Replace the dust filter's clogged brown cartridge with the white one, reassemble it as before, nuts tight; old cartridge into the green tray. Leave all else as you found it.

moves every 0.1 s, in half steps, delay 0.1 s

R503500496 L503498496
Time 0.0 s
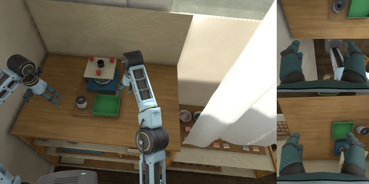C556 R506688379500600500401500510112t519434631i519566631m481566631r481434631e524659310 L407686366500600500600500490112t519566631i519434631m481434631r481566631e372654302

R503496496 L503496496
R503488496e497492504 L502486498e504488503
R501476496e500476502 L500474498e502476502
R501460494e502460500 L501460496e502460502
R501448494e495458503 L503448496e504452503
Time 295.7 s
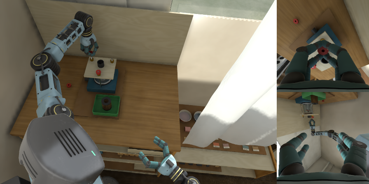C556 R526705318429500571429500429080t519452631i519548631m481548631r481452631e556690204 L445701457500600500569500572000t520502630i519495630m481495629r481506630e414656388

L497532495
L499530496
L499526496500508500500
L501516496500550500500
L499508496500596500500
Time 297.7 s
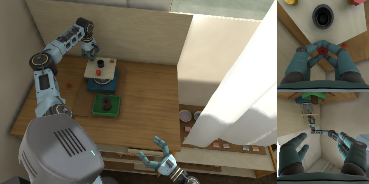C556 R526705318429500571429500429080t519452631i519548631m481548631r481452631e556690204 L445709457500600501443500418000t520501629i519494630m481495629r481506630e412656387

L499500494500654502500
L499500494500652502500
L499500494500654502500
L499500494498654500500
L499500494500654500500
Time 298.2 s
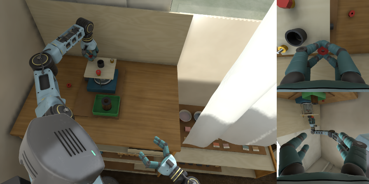C556 R527705318429500571429500429080t519452631i519548631m481548631r481452631e556690204 L445709457500600501403500526000t520501629i519494630m481495629r481506630e412656387

L499500494500652500500
L499500494500652500500
L499500496500652500500
L499500496500646500500
L499500496500604500500
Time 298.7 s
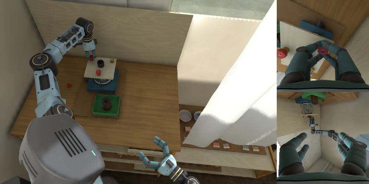C556 R527705318429500571429500429080t519452631i519548631m481548631r481452631e556690204 L445710457500600500480500598000t520501629i519495630m481496629r481506630e412656387

L499500496500556500500
hold
L499500496502506500500
hold
hold
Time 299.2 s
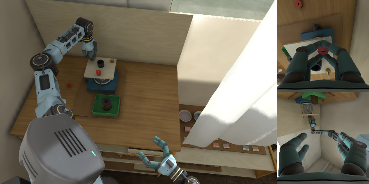C556 R526705318429500571429500429080t519452631i519548631m481548631r481452631e556690204 L445710457500600500526500597000t520501629i519495630m481496629r481506630e412656387

hold
L499500496500498500500t499496498i500510495m500506497r500490495
L499500496500496500500t499503500i500502498m500499499r500498498
L499500496500494500500t499512501i500493500m500491501r500507500
L499500496500486500500t499514502i500490501m500489502r500509501
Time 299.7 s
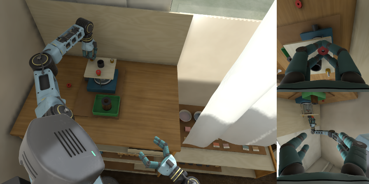C556 R526705318429500571429500429080t519452631i519548631m481548631r481452631e556690204 L445710457500600500525500597000t520503630i519494630m481495629r481507630e412656387

L499500496500450500500t499513501i500489501m500488502r500510501
L499498496500408500500t499507501i500490501m500491502r500509501
L499496496500374500500t499501500i500496500m500497501r500504500
L499496496500358500500i500499500r500501500
L501498496500350500500i500502500m500501500r500498500
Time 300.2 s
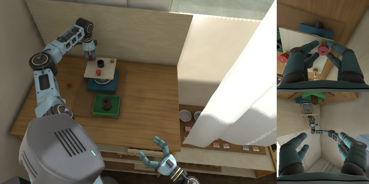C556 R526705318429500571429500429080t519452631i519548631m481548631r481452631e556690204 L445710457500600500472500596019t519517631i519482631m481483631r481518631e412656387

L501498496500348500500
L498498498500348500500i500501500
L498498498500348498500
L499498496500348498500
L499496496500348500500
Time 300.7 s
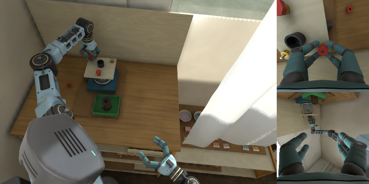C556 R526705318429500571429500429080t519452631i519548631m481548631r481452631e556690204 L445710457500600500404500529016t518516631i519484631m481483631r481516631e412656387

L499496496500348500500
L499498496500348500500
L501498496500350500500
L501498496500350500500
L499498496500348500500
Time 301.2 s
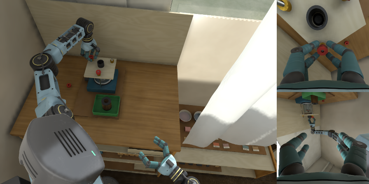C556 R526705318429500571429500429080t519452631i519548631m481548631r481452631e556690204 L445710457500600500432500427016t518516631i519484631m481483631r481516631e412656387

L499498496502348500500
L499496496502348500500
L499496496502348500500
L498496498500348498500
L498498498500348498500
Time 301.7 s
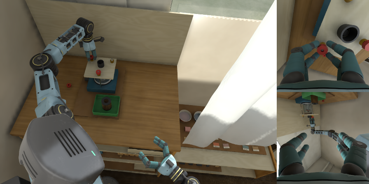C556 R526705318429500571429500429080t519452631i519548631m481548631r481452631e556690204 L445709457499600500545500411016t518516631i519484631m481483631r481516631e412656387

L501498496500348500500
L501498496500348500500
L499498496500348500500
L499496496502348500500
L499496496500348500500
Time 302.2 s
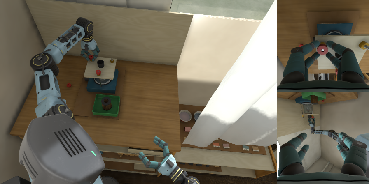C556 R526705318429500571429500429080t519452631i519548631m481548631r481452631e556690204 L445709457500600499600500501016t518516631i519484631m481483631r481516631e413656387

L499498496500358500500
L499498496500398500500
hold
hold
L499498496500496500500
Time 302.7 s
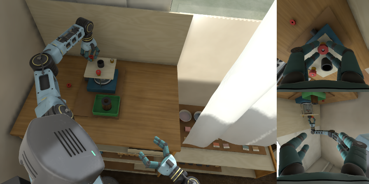C556 R526705318429500571429500429080t519452631i519548631m481548631r481452631e556690204 L445709457500600500570500571016t518516631i519484631m481483631r481516631e412656387

hold
hold
L499498496500502500500t500495500i500505500m500506500r500495500
L500498498500512500500
L500498498500550500500t500495500r500495500
L501498496500596500500t500495500i500505500m500506500r500495500
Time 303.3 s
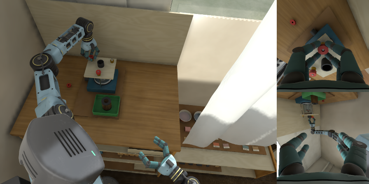C556 R526705318429500571429500429080t519452631i519548631m481548631r481452631e556690204 L445709457500600500573500569009t518512631i519487631m481488631r481512631e412656387

L499498496500630500500t500497500i500500499m500506500r500495500
L499498496502644500500t500501500i500499500m500506500r500495500
L499498496502650500500t500499499i500502499m500502499r500498499
L499498496500652500500t500493497i500511496m500510495r500490495
L499500496500652500500t500488495i500519492m500518490r500482490
